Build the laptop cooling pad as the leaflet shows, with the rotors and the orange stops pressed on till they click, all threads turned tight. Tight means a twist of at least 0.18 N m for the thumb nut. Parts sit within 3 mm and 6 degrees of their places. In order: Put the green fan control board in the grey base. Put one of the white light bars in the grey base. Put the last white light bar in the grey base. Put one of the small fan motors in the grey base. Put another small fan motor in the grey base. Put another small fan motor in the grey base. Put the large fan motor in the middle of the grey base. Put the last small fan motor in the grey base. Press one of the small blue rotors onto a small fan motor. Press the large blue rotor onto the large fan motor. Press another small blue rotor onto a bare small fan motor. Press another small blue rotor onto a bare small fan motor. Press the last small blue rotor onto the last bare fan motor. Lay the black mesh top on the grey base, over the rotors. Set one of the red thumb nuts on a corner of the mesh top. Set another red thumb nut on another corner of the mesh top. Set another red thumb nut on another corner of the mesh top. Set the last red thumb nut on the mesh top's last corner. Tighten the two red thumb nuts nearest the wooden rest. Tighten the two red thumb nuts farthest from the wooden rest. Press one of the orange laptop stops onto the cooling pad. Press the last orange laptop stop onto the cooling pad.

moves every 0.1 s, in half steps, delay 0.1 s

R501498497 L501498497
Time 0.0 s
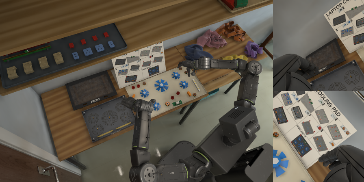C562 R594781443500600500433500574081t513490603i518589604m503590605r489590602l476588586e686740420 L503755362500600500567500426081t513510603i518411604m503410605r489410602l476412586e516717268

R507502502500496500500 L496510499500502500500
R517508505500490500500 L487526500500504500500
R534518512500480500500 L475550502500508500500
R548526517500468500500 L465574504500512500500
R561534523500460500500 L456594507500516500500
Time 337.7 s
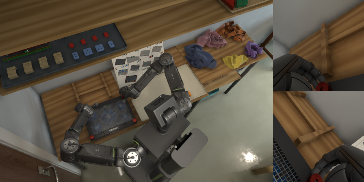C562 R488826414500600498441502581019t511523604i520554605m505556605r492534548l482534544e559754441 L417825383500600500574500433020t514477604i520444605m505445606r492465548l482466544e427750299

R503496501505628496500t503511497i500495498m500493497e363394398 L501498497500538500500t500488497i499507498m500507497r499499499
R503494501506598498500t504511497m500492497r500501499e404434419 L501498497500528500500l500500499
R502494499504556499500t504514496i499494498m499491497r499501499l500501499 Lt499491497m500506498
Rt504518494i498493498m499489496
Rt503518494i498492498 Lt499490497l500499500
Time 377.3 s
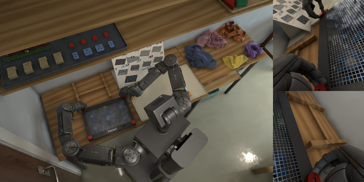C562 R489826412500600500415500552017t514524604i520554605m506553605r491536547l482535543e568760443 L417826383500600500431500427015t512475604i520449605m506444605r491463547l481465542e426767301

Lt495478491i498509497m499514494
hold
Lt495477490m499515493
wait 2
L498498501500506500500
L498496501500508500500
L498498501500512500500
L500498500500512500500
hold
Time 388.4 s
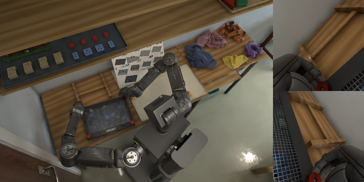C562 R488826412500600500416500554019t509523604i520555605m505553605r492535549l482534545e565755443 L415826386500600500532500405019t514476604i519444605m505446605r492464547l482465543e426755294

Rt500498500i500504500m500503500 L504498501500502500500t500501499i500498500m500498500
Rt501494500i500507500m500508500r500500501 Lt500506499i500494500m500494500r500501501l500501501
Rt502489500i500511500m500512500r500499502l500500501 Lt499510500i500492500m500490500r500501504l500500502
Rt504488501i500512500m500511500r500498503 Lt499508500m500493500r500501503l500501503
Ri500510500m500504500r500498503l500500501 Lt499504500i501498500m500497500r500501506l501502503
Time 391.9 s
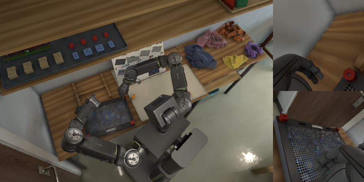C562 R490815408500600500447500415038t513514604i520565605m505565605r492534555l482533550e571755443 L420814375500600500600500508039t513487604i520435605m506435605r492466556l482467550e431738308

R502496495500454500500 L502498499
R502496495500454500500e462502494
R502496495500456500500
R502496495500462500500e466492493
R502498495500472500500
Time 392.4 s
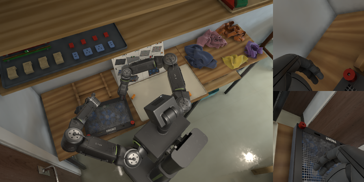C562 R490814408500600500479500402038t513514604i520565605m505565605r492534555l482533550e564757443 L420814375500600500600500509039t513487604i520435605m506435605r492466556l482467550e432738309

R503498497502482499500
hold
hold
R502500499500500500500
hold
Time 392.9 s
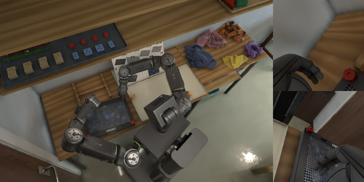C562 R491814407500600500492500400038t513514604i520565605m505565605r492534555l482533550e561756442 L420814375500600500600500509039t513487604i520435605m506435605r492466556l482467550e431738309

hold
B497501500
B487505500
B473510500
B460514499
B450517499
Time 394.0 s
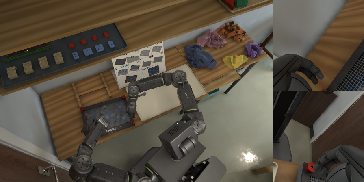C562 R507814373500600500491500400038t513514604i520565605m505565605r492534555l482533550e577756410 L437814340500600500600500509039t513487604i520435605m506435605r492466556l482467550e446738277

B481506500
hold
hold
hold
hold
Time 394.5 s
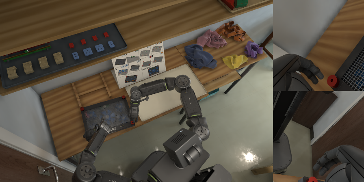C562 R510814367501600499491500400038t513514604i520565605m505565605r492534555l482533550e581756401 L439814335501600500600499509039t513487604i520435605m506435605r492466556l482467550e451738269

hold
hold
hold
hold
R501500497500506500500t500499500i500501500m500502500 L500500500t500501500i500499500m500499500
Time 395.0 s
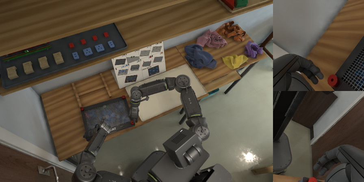C562 R510814367500600500491500400038t513514604i520565605m505565605r492534555l482533550e581756401 L440814334500600500600500509039t513487604i520435605m506435605r492466556l482467550e451738268

R501500496500512500500 L497500499e505492507
R498502494500522500500 L496502499e506490511
R498502494500532500500t500499500i500501500 L492504503e507488513
R496504495501540502500 L491506503e504496511
R495504493501544502500 L489508504e503498509
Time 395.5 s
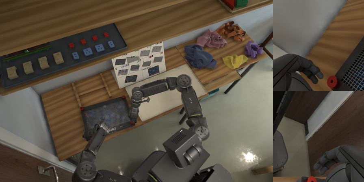C562 R510814366501600500477500403041t512513604i520566605m505567605r492534555l482533550e583756402 L439815335500600500600500509041t513487604i520434605m506434605r492466556l482467550e451736269

R495506493501546502500 L486508503e501506508
R495506491500546500500 L487510505500502500500
R495506491498546501500 L484512503
R495506491498546501500 L484516503
R495508493500546500500e510480499 L485518505
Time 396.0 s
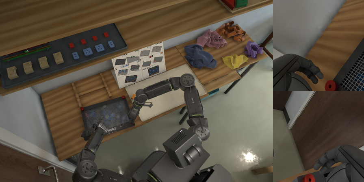C562 R508816365500600500446500416041t512513604i520566605m505567605r492534555l482533550e588754402 L435817336501600500600499508041t513488604i520434605m506434605r492466556l482467550e451737271

R495510493500546500500e508472497 L487518505
R495510491501546502500 L489520504
R495510491501546502500 L492520501
R497512491501546502500e495468493 L494518500
R497514491500546500500e492480494 L496516499
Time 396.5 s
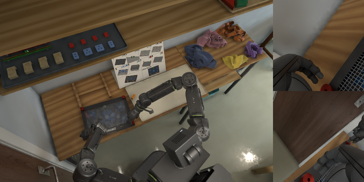C562 R507818364500600500421500439041t512513604i520566605m505567605r492534555l482533550e590748401 L433821337501600500600499508041t513488604i520434605m506434605r492466556l482467550e451740273

R497516491500544500500e493496498 L498514501
R495518491500540500500e492514503 L500512500
R498524494500530500500e493524505 L502510499
R498528494499520503500e491522503 L501508497
R499522496499512503500e494514502
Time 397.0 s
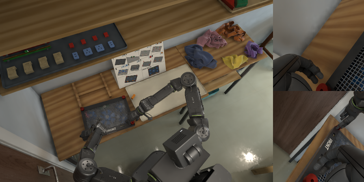C562 R506823363501600500407501464041t512513604i520566605m505567605r492534555l482533550e588747401 L432824337500600500600500508041t513488604i520434605m506434605r492466556l482467550e451741274

Re494510500
hold
L502498499
hold
R502498499
Rt500506500i500494500m500495500 L502498499501502502500t500494500i500505500m500506500
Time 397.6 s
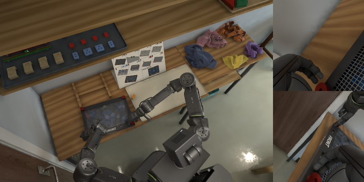C562 R506825362500600500406499467041t512513604i520566605m505567605r492534555l482533550e588749401 L432825337500600500600500508041t513488604i520434605m506434605r492466556l482467550e451742274

R501496496502502499500t500511500i500489500m500489500 L503498497499504503500t500489500i500511500m500511500
R501498496501508497500t500505500i500498500m500498500 L503498497499510503500t500494500i499502500m500502500
R501498496501520497500t502518496i499492498m500492498r500500498l500500498 L503498497500520500500t501482496i499508498m499507497r500500498l500500498
R503500497499538498500t500502500i500496500m500496500r499500500l501500500 L502500499500544500500t500499500i500504500m500504500r499500500l501500500
R503500497500560500500t500499500l500500501 L502500499500578500500t500504501i500503501m500504501l500500501e476530419
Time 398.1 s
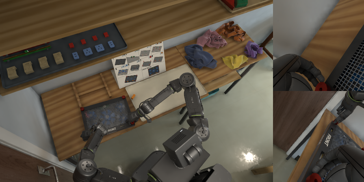C562 R506825362501600500404501474020t513524604i519557605m505558604r492534555l482533549e588750401 L433825337500600500600500500020t513476603i520443604m505442604r492466555l482467549e450742273

R501500497501578502500t501506498i500498499m500497499l500500501 L502500499500606500500t501493499i500502500m500502500l500500501e469564386
R500500500501588502500t503522492i498490496m500489495r500500498l500500498 L501498496502620499500t502476492i499509497m499510495r500500498l500500498e474572376
R500498500501592502500t504534484i498484494m500483492 L501498496502624499500t504464482i498516493m499517491e486560386
R500498500501592502500t504534483i498483494m499482492e439520489 L499496496502624499500t503469484i498514494m500515492r501500497
R500498500501590502500t504534481i497482493m499481491r500500498l501501498e424494482 L499496498503622501500t502470486i498516495m500517493l501499498
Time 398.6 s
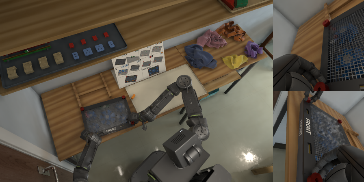C562 R506825362501600499405501531017t513527603i521555605m505557605r491534553l482533548e585757402 L433825337501600498571499430015t515473603i520446604m504444604r491466553l482467548e445751253

R500498500502584499500t504532484i496483494m500482492r500500498e417472474 L497496499504614501500t501473487i498514495m500516493r500500498e500504470
R500498500502578499500t503527487i497486495m501485494r500500498l501500498e412450467 L496496499504606501500t500476489i498513496m500515494r500500498l501500498
R502498499502576499500t502523491i498489497m501488496r500500498l500500498e404424449 L496496501504602501500t499481492i498509497m501510496r500500498l500500498
R502498499502576499500t501517494i499492498m500490497r500500498e400406433 L496496501504606499500t497487496i498505498m501507498r500500498
R503498501502582499500t500508498i499496499m500494498r500500498l500500498e405404423 L499496503504612499500t496491497i499503499m500504499r500500498l500500498
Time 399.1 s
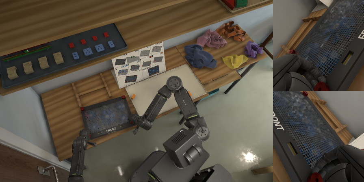C562 R505825362500600499439501579017t513527604i520555605m505558605r492534551l482533545e568751397 L433825337499600498497498400016t515474604i520446605m505445604r492466550l482466545e445755246

R503498503501586497500t500505499i499497499m500495498r500501498e412418417 L501496502503620497500t495494498i499503499m500503499r500500498
R503498503499590498500t499503499i499497499l500501499e423436419 L501496502503624497500r500499498l500499499
R504498501500590500500m500496499e432454422 L503496503503624497500t496491498i499505499m500506498
R504498501500570500500t499509497i499495499m500494498r500501499e455472444 L506496504503596497500t497485495i499509498m500510497
R504498501502540499500t500516495i498492498m500491497 L506494504501556497500t499478491i498512496m499513495r499499500
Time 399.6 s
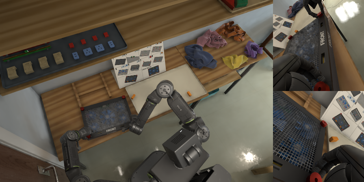C562 R505825362500600499498501600019t514525604i521556605m505557605r492535548l482534544e550735381 L432825337500600500422500437018t514474604i520445605m505443605r492466548l482465543e445765258

R504498499500516500500t501524490i498487496m500487495r500501499 L505496502500524500500t499479492i498510497r499499499
Rl500501499 Lt498481493m500511496l500500499
R504498501500500500500t501522491i498489496m500488495 L505496502500502500500t498484495i499508498m500510497r500499499
R504498501t501520492i497490497m500489496 Lt498486495i499506498m500508497
Rt500518494i497491498m500491497 Lt497489497i500504499m500506498
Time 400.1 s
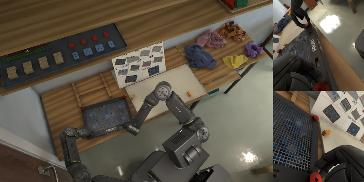C562 R505825362500600500510500599017t513526604i521555605m505557605r492536547l482535543e547733376 L432825337500600500413500451017t513475604i520446605m505444605r491464547l482465543e446766265

Rt500512496i498495498m500494498 L504496501t498493498i500502499m500504499
R504496501500496500500t500503499i500498499m500498499e499494496 L504494501500498500500t500498500i500501500m500501500
R504496501500492500500t500499500i501500500m500500499e499482490 L504494501500492500500t501500500i500499500m500499500
R504494499500482500500t500499500i500501500m500501500e501472485 L504492501500482500500t500501500
R504492499500466500500t500499500i500502500m500502500 L504492501500464500500t500501500i500498500m500498500
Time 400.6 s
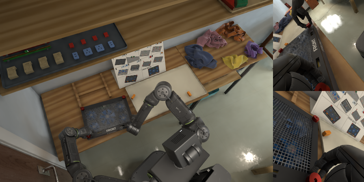C562 R505825362500600500508500600021t514524604i522556605m505558605r492536547l482535543e546732376 L432825337501600500414501449020t514477605i520445605m505443606r491464547l482465543e446766265

R504494499500444500500t500498500i500502500m500503500 L502492499500432500500t500502500i500497500m500497500
R504496499498426501500t499493500i500506500m500506500r500500501l500500501e538490529 L502496499500404500500t499507499i500493500m500493499r500500501l500500501e495478419
R502498499498414501500t499493500i499505500m500504500r500499504l501497503e552508552 L502496499500384500500m500495499r500503503l500501502
R502498499500412500500r500499503l500499503e564524567 L504496499503380501500t499505500m500497500r500502505l501502505
R504498501500416500500i499501500r500499505l500499504 L506496500503386501500i500498500r500501503l500501503
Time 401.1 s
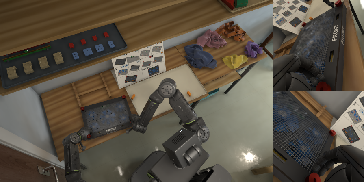C562 R505824362501600500463501593033t513518604i521562605m505563605r492535550l482534545e552728378 L432824337500600499457499410033t513483604i520439605m505437605r492466549l482466544e445762252

R504498501501424502500r500499504 L506498500504396501500r500500502l500500502
R504500499499428503500t500499500r500499504l501499503e567524551 L506498500504402499500r500500502l500500501e502460489
R502500499499428503500r500500502l501499502e574540559 L506498500502402499500e503490497
R502500499498426501500l500500501e583554562 L504496501502398499500r500500502l500500501
R503498501500420500500l500500501e588558558 L501496504503390501500r500500502l500500501
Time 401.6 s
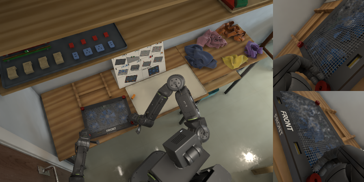C562 R506824362501600500419501558035t513516604i520563605m505563605r492534555l482533549e565733390 L433825336500600499531499405036t512485604i520437605m505436605r492466553l482467547e446753245

R503498501501416502500e590556551 L499494504503382503500l501500501
R503498501499412503500e578548536 L499496503501376504500r500500502l501500501
R503500503498410501500e564534524 L501496502501374502500l500500501e501496593
R503500501498408501500e543514513 L502498499499374503500l500500501e511474615
R501498502499416503500e520498504 L502498499499382503500l500500501e521452622
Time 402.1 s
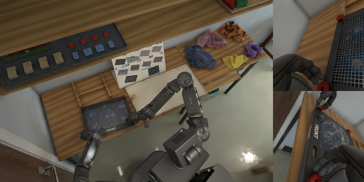C562 R506824362502600501400502499035t513516604i520563605m505563605r492534555l482533550e582743399 L432824337501600501593499463035t512485604i520437605m505436605r492466556l482467549e445754255

R498496501498442505500 L501496497497418503500
Le515476554
L501498497498484501500
R499498498500498500500
hold
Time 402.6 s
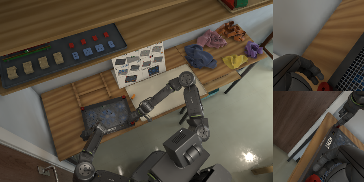C562 R506824362500600500406500467035t513516604i520563605m505563605r492534555l482533550e585742399 L432824337500600500600500507035t512485604i520437605m505436605r492466556l482467550e448747270

hold
Lt500499500m500501500
R501502497500502500500t500504500i500496500m500495500e504516505 L502502499498502501500t500495500i500504500m500505500e503496508
R501506497500506500500e507528508 L501504502498506501500t500495500m500505500e503492509
R501506497500516500500t500504500i500496500m500495500e513542512 L501504502500516500500t500495500i500504500m500505500e502492499
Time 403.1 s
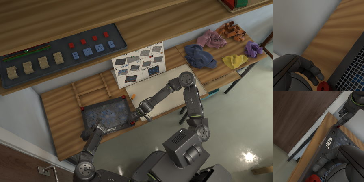C562 R506824362500600500406500467031t513517604i520561605m505561605r492534555l482533550e585742399 L432825337500600500600500507030t513482605i520439605m505439605r492466556l482467550e448747271

R502506499500528500500t500504500i500496500m500495500 L502500499500530500500t500496500i500504500m500505500
R502502499500550500500i500496500 L501500497500560500500t500496500i500504500
R502500499500570500500t500503500 L503500497499592498500t500496499i499501500m500503499r500500499e481530416
R501498497501586502500i499499500 L503500497499614498500t501484495i499506498m500508496r500500498l500500499e479550393
R499498498501590502500t501514496i499494498m499492497r500500499l500500499 L501498497502622499500t503475490i498511496m500513494r500500497l501500498
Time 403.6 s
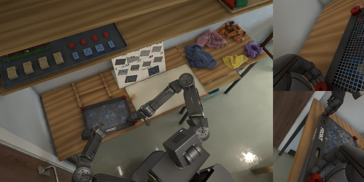C562 R506825362501600500400501498021t513522604i520555605m506557606r492534555l482533550e587751402 L433825338500600499595499468020t513476604i520443605m505444605r492466555l482467550e447747264

R500498500501592502500t503526489i498487495m499485493r500500497l501500498e446522491 L501498496503624501500t502474489i498513496m500514494
R502498499501592502500t503527488i498487495m499484492e428496483 L501496497503624501500t502473487i498514495m499515493r500500498l501500498e499518430
R502498499503586501500i498487496m499483493l501500498e412470472 L501496497502620499500t501473488r500500498l500500498
R502498499502582499500t502525489i498488496r500500498l500500498e410454466 L499496498504612499500t501475489i499513496r500500498e500526475
R502498499502580499500t502523491m500485494r500500498l500500498e408444456 L498496501504608501500t500478490i499512496m500514494r500500498l500500498
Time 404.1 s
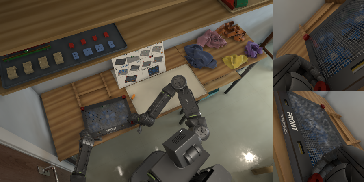C562 R505825362500600499420500560016t514526603i520553604m504556605r492534552l483533547e576755400 L433826337500600497534498406016t514473603i519445604m504444605r492467552l482467547e445753247

R502498499502580499500t501519493i499490497m501487495r500500498l500500498e406432444 L498496501504608501500t499480492i499510497m501512495r500500498
R504498499502582499500t499512496i499494498m501490496r500500498e405420429 L498496501504614499500t498485494i499507498m501509497r500500498l500499498
R504498501501586497500t499508498i499496499m500492497r500500498l500501498e410420419 L501496502503620497500t498486495i499506498m500508497r500499498
R504498501501590497500t498505499i499498500m500494498r500500498e418432416 L503496501503624497500t497488496m500507497l500499498
R504498501499592498500t498504499r500501498e429444419 L503496501503626497500r500499499
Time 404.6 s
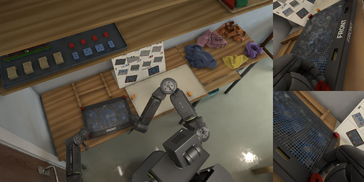C562 R505825362500600500468500595018t514525604i520554605m505557606r492534549l482533544e557741388 L432825337499600499454498411018t514474603i520444605m505444605r492466549l482466544e445762249

R504498499500578500500t498506498m500493497l500501499e444460431 L505494502503608497500t498484495i498508498m500510497r500499499l500499499
R506498498500550500500t499508498i499496499 L505494502501570497500t499479492i498511497m499513495
Rm500492498r499501499 Lt500476490i498513496m499514494
R506498498499508498500t499510497i499495498m499491497 Lt500475490i498514496m500515494r499499499
Lt499476490i498512496
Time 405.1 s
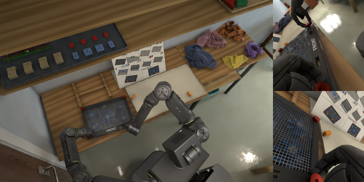C562 R505825362499600500510500600018t513525604i520554605m506557606r492535547l482535543e546733376 L432825337500600501413500451017t513474604i520445604m504444605r492465548l482465543e446767265

Ri499496499r500501499 Lt498483494i499508498m500511496
Rt499508498i499497499m500493498r500501500 Lt498489497i500505499m500507498
R504498499500498500500t500503499i500499499m500497499e501490496 L504494501500498500500t500496499i500502500m500503499
R504496501500494500500t500499500i500501500m500501500r500499500e499486490 L504494501500496500500t501500500i499500500m500500499
R504494499500486500500t500499500m500501500e504482492 L504492499500486500500t501500500i499499500m500499500
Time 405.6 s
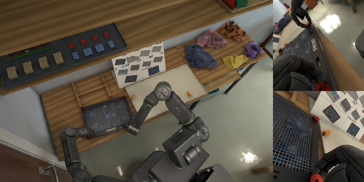C562 R505825362500600500510500600019t513524604i520554605m505557606r491536547l482535543e546732376 L432825337500600500413500451019t513476604i520445605m506444605r491464547l482465543e446767265

R504492499500474500500t500498500i500502500m500502500 L504492499500472500500t500501500i500498500m500498500
R504494501500452500500t500498500i500502500m500502500 L502494499500442500500i500498500m500498500
R504496501498430501500t500495500i500505500m500505500r500500501l500500501e531480517 L502496499500410500500t500505500i500495500m500495500r500501501l500500501e494478424
R504498499497416499500t499494500i500506500l500500502e543490534 L502496499500388500500t500507500i500494500m500495500r500501504l500501503
R504498499500412500500m500503499r500499505l500499502e558510556 L504498499502378499500i500495500r500501503l500501502
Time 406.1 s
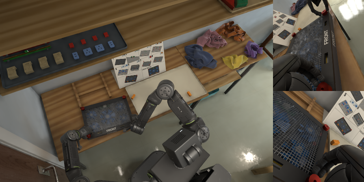C562 R505824362500600500479500598028t513520604i520559605m505561606r492535548l482535544e549728376 L432824337499600499437499422027t513480604i520441605m506440605r491465548l481465543e445765257

R504498499500414500500r500499504l501498505 L504498499503382501500r500501506l501502504
R503500501501418502500e569526563 L506498500503388501500l500500503e505450465
R502500499498422501500i500501500r500500502l500500503e574536565 L506496500502394499500e504472480
R502500499498422501500l500500502e584552570 L506496500504394499500r500500502l500500501
R502498499498420501500r500500502e591558566 L503496501504390501500l500500501
